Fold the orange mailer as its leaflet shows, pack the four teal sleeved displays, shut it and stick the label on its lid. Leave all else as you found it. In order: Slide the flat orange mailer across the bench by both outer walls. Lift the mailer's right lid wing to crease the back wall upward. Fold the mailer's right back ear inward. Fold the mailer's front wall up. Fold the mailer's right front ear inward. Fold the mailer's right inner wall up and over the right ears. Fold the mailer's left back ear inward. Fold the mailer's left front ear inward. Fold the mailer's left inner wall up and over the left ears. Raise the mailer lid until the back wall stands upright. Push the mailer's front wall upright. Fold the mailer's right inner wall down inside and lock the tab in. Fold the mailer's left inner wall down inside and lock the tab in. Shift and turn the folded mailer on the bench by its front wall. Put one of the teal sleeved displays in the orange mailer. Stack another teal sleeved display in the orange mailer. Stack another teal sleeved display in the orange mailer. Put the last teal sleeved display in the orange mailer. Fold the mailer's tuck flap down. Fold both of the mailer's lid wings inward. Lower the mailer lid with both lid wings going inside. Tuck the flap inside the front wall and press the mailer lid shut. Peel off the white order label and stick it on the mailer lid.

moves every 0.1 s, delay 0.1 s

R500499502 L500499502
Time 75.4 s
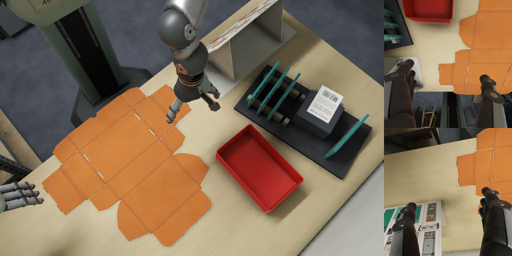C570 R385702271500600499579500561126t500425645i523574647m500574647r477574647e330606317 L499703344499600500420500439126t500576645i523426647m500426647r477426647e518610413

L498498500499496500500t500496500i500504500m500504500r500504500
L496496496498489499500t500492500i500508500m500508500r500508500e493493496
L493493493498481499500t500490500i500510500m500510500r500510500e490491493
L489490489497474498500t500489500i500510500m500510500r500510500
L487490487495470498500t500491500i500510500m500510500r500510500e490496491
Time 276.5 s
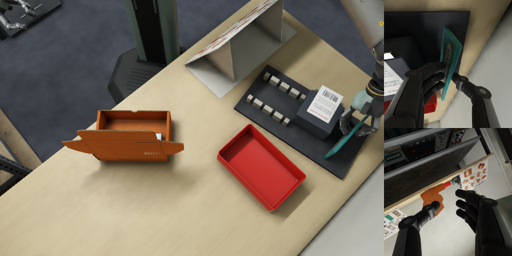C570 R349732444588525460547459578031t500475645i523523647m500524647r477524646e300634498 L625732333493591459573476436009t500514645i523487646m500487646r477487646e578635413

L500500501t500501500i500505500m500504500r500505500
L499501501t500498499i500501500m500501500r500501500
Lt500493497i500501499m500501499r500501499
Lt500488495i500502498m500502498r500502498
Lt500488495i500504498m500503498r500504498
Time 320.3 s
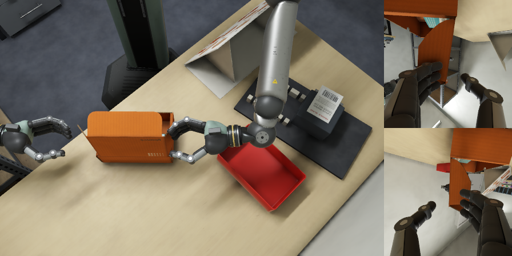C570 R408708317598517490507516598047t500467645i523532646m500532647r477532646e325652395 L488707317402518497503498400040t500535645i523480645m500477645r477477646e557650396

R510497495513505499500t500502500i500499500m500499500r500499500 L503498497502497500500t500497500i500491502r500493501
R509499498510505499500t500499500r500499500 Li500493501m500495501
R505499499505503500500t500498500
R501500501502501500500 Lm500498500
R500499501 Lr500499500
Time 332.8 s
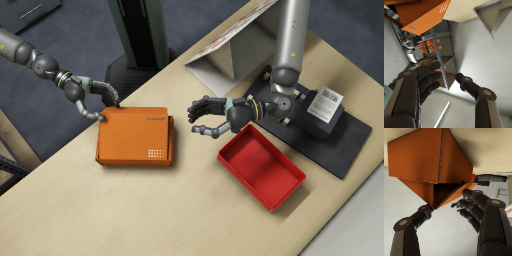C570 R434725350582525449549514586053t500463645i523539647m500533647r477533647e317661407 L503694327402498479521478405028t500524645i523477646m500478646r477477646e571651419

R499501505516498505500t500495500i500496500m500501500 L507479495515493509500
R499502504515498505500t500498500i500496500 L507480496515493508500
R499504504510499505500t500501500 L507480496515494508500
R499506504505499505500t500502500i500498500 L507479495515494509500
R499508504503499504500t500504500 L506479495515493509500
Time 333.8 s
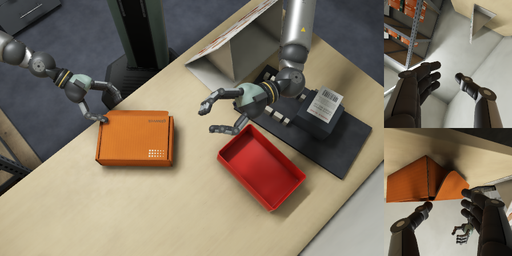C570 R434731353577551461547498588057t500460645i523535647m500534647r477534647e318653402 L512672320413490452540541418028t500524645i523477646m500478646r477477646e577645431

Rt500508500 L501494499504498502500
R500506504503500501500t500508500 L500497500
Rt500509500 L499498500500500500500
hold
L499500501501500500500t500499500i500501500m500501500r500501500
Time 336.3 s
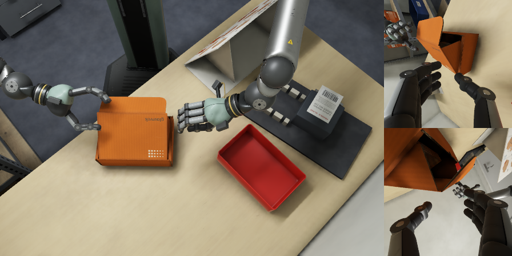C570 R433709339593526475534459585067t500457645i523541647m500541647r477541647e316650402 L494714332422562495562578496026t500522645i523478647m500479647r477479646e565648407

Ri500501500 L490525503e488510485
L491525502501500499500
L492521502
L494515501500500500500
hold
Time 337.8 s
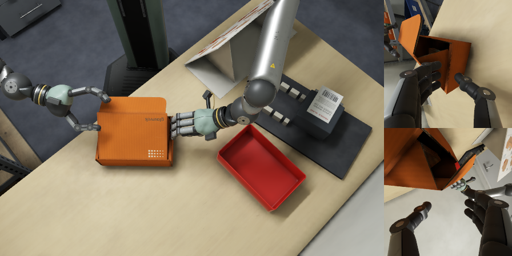C570 R433709340593526475534459585067t500457645i523542647m500542647r477541647e316650403 L490729333423564500564577500026t500522645i523478647m500479647r477479646e561653403

R500504507493499502500 L497507504
R500507511489498503500t500495500i500505500m500505500r500505500 L496511505
R500509513486497504500t500498500i500501500m500501500r500502500 L496512505
R499509512485498505500t500496500i500504500m500504500r500504500 L497511504
R499508510485499505500t500498500i500501500m500501500r500501500 L498508502
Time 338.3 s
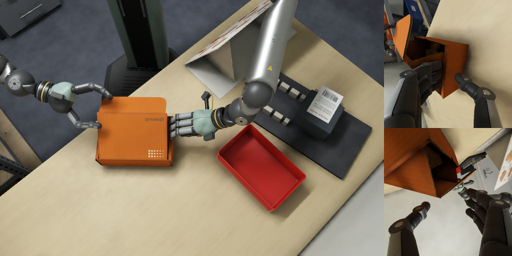C570 R433713344592527473533480592074t500454645i523545647m500545647r477545647e315651404 L488734334423564500564577500026t500522645i523478647m500479647r477479646e560656403

R500507506485500504500t500498500i500502500m500502500r500502500e503502498 L499508501
R500506501485501504500t500502500i500498500m500498500r500498500 L499508501
R500504498487502503500t500505500 L499506501
R500503498489503502500t500511500i500495500m500495500r500495500 L499506502i500502500
R500502496490503501500t500517499i500491500m500492500r500491500 Lm500503499
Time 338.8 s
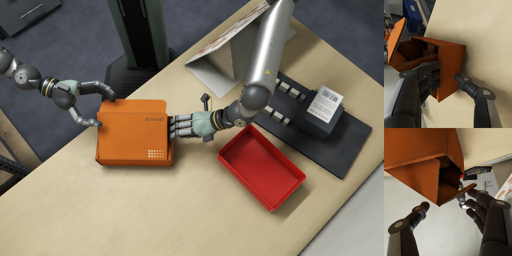C570 R433716345590526465535504594072t500455645i523546647m500545647r477545647e316653404 L488737334423564499564577500028t500522645i523476647m500476647r477477646e559657403

R500502496491503500500t500518497i500489499m500490499r500490499 Lr500502500
R500502495491504500500t500518496i500487499m500489499r500489499 L498505502i500505499m500504499r500503500
R500501495491504500500t500496501i500501500m500499500r500499500 Lm500505499
R500501496492504499500t500497502i500500501m500500501r500500501 Li500506499m500506499r500504500
R500501496492504499500t500492502i500495500m500499500r500500501 Li500507498
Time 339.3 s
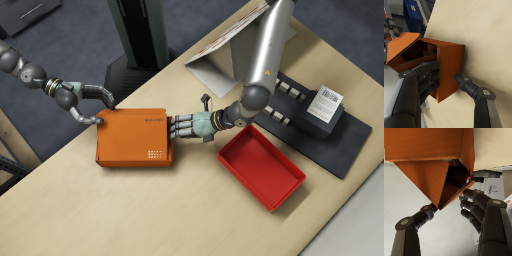C570 R433717342587519455541522588049t500469644i523540646m500535646r477535646e318658405 L488737334422563499563578500029t500522645i523475647m500476647r477477647e559657403

R500501497493504498500i500491500m500498500 Li500508498m500507499r500505500
R500500497494504498500t500499500i500499500
R500501497495504498500t500502500i500499500 Li500508498r500505500
R500500497496503499500t500507499i500498500m500498500r500497499 Li500508498m500507498
Rt500506499 L499506502i500508498m500507498r500505500
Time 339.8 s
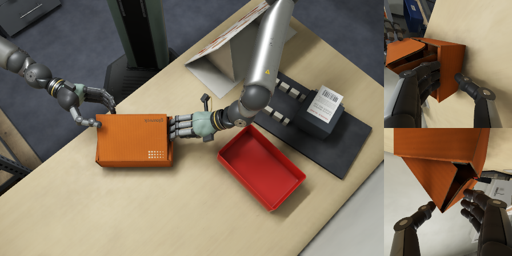C570 R433718341584513448547529583047t500468645i523539647m500533646r477533647e319663406 L488737334422563499563578500027t500522645i523477647m500477647r477478647e559657403

Rt500505499i500496500m500498500 Li500508498m500508498
R500500500499500499500t500496501i500492500m500499500r500500501 Li500509498
Ri500491500r500501501
Ri500490500
Ri500490499 Li500509498m500508498r500505499
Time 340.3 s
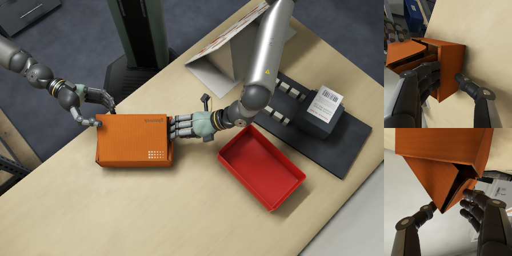C570 R433717341584511447548530583046t500468645i523536647m500532646r477532647e319663406 L488737334422563499563578500027t500522645i523478647m500478647r477478647e559657403

R500500499i500491499
Li500510497
Ri500492499
hold
hold
R499501498503500500500
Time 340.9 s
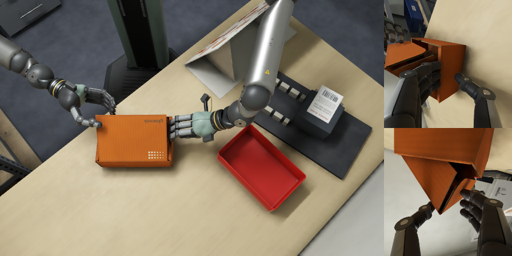C570 R433717341584511447548530583047t500467645i523532647m500532646r477532647e320664406 L488737334422563499563578500026t500522645i523478647m500478647r477479647e558658403

R498502496507500499500 Li500510497m500508498r500505499
R498503493510499499500
R498504492512499499500
R498504491513499499500
R498505492513498498500e502492493
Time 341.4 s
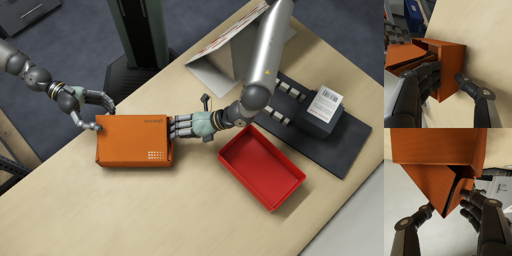C570 R433719338585517451547514587047t500467645i523531647m500532646r477532647e320661405 L488737334422563499563578500026t500522645i523478647m500479647r477479647e558658403

R498505492513498498500 Li500510497
R498504491513499499500
R499503493511499499500i500495499
R499503495508499499500
R499502497505500500500
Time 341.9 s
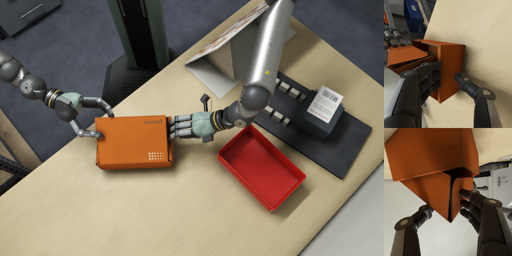C570 R432721335588523458545493589048t500467645i523531647m500533646r477532647e321659402 L488737334422563499563578500026t500522645i523479646m500479647r477479647e558658402

Rt500499500 Lm500508498
R499502499501500500500i500496499
Li500509498r500504499
Rt500498500i500497499
R500503500m500497500
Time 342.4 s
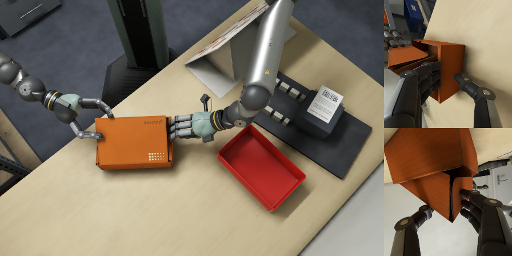C570 R432721334588524459544491589049t500467645i523531647m500534647r477532647e321659402 L488737334422563499563578500026t500522645i523479646m500479647r477479647e558658402

R500505501499500500500
R499507502496500500500m500496500
R499509503494501500500
R499511503492501499500
R499512503491500499500i500497499m500496500
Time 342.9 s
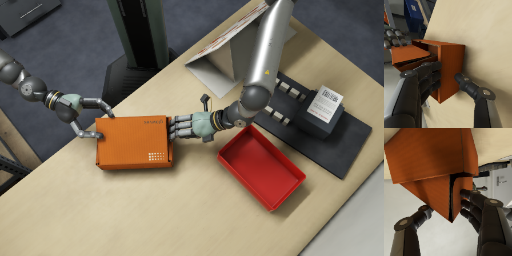C570 R432723336588520457544499590049t500466645i523531646m500533647r477532647e322662403 L488737334422563499563578500026t500522645i523479646m500479647r477479647e558658402

R499511503492500500500t500497500i500499499m500497500r500501500 Lm500507498
R499507506499498503500t500496500i500500499m500498500r500502500 Li500509499
R498503509507496506500i500499500r500501500
R498500510511495507500t500495500i500501500m500501500r500503500
R497500511512495508500 L500506504i500509498
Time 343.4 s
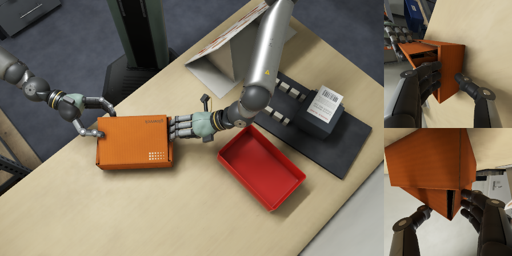C570 R432726339589523460540503592052t500462645i523533646m500532647r477533647e321660403 L488737334422563499563578500026t500522645i523479647m500479647r477479647e558657402

R498502513509497509500i500502501m500503500 L501502504
R499504513506500510500e498484494 L502496504
R500505512504502510500t500502500e500487494 L503489503m500506498r500503499
R500505510503502509500t500501500r500499500 L504480501499500499500t500501500i500502499m500499500r500499500
R500507508503501506500t500504500 L507474499493499501500t500502500i500493501m500494502r500496501
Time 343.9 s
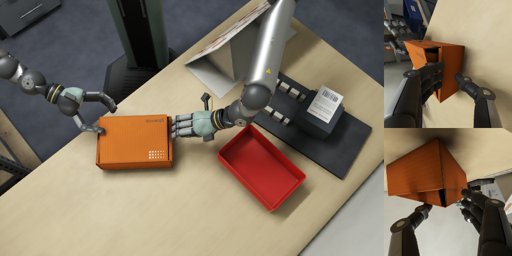C570 R432728344584543466539498592058t500459645i523535647m500535647r477535647e319652400 L489734334423564500564577500019t500522645i523487645m500485645r477482646e561655404

R499508505502500505500t500504500i500497500m500497500r500497500 L509471497487499504500i500491501m500493502
R499508504502500505500t500511499i500494499m500494499r500494499 L511470496484498505500i500493501r500497501
R500507504502500504500t500519496i500490498m500490498r500490498 L510471496483498505500r500498500
R500507505502500503500t500502500i500502500m500502500r500502500 L511471496483498506500
R500505503501500502500 L511471495483499506500m500499500
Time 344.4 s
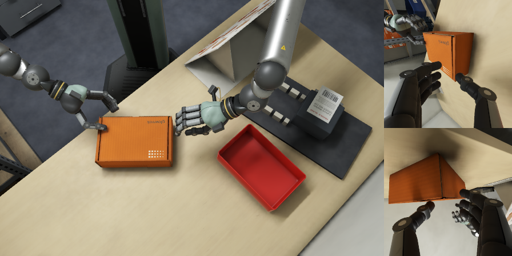C570 R432733347579552467540498592040t500470644i523528646m500528646r477528646e320651399 L495716331418554480557580480028t500524645i523478646m500478647r477478647e571649418

Rt500492502 L510471494483499505500
R499502501t500492501 L510472494483498505500
Rt500492501 L510471494483498506500
Rt500492501 L510472494483498506500
Rt500492501 L510472494483498506500
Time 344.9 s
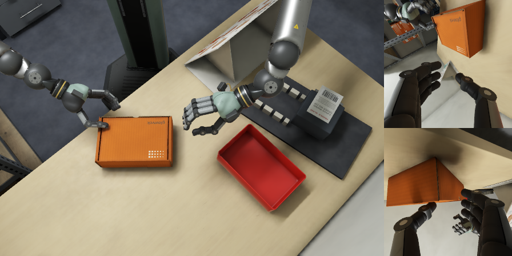C570 R432733348579552467539498592050t500467644i523534647m500534647r477534647e320651399 L501702328414538464550576459029t500524645i523478646m500478647r477478647e576644428

Rt500492501 L511471494483498506500
Rt500492501 L510471494483498505500
Rt500492501 L510472494483498505500
Rt500492501 L510472494483499506500
Rt500492501 L510471494483499506500
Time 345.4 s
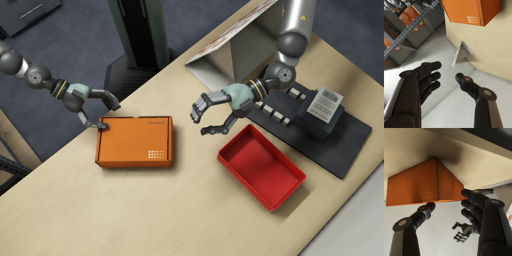C570 R432733348579552467539498592052t500465645i523534647m500534647r477534647e320651399 L507686324413515453545565438029t500524645i523478646m500478647r477478647e578642432

L509471494484498505500
Rt500492501 L509472493484498505500
L508477494486498505500
L505484496490499504500
L502490499494499502500
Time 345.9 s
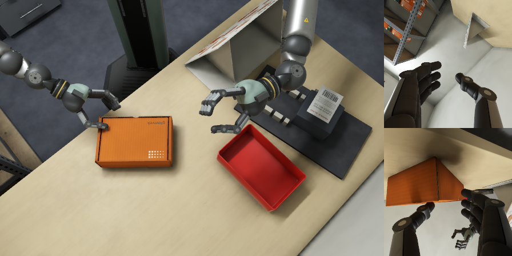C570 R432733348579552467539498592053t500464645i523534647m500534647r477534647e320651399 L512672320414493449541549423029t500524645i523478646m500478647r477478647e577645432

Rt500493501
hold
hold
L499500500
R498502499t500497501i500499500m500499500r500498500
R498496499t500503500i500497500m500497500r500497500
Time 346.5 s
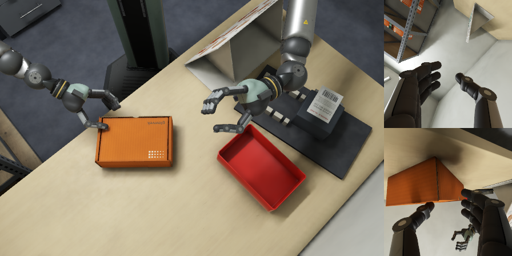C570 R432733348579552467539498592054t500463645i523534647m500534647r477534647e320651399 L513670320415490449541547422029t500524645i523478646m500478647r477478647e577645432

R497488500t500504500m500498500
R497475499501500500500t500512498i500494499m500494499r500495499
R494466498t500515497i500492499m500492499r500493499e492477500
R491465492500499504500t500501500i500499500m500499500r500499500
R489468484500497509500t500499501i500498501m500499501r500498501
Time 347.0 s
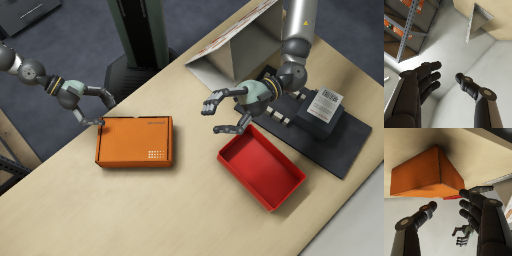C570 R430722346578554468540498592037t500473644i523528646m500528646r477528646e317641399 L513670319415490449541547422029t500524645i523478646m500478647r477478647e577645433

R490476479500494516500t500500502i500496501m500497501r500496501
R493486478500492522500t500506500i500492500m500492500r500491500
R495490476499492526500t500510500i500489500m500489500r500489500
R495491477499492527500t500512500i500489500m500488500r500488500
R494491478499492527500t500504499i500498499m500498499r500498499e552458473
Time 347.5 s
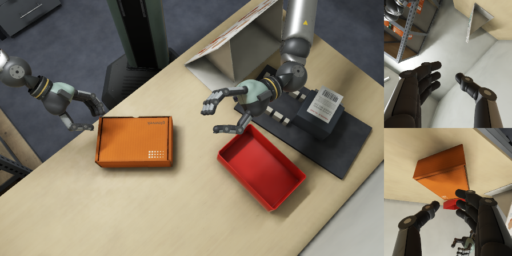C570 R426713335557579476527510596026t500477645i523520647m500521647r477520647e330621387 L513670319415490449541547422029t500524645i523478646m500478647r477478647e577645433

R494491478499492526500t500511496i500494498m500494498r500494498e558463476
R494491477499492526500t500502500i500497500m500498500r500497500
R494493479500493526500t500503501m500497501
R496494483500494522500t500501502i500497501m500497501r500497501
R497495488499495516500t500502500i500498500m500499500r500498500
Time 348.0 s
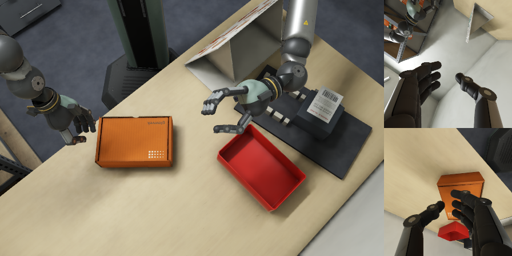C570 R422709322517597482506517598013t500484644i523514647m500515647r477514647e360605377 L513670319415490449541547422029t500524645i523478646m500478647r477478647e577645433

R498497494499497508500t500511496i500493498m500494498r500493498
R498499499t500501500i500499500m500499500r500499500
Rt500506498i500497499m500496499r500497499
Rt500497502i500502501m500501501r500502501
hold
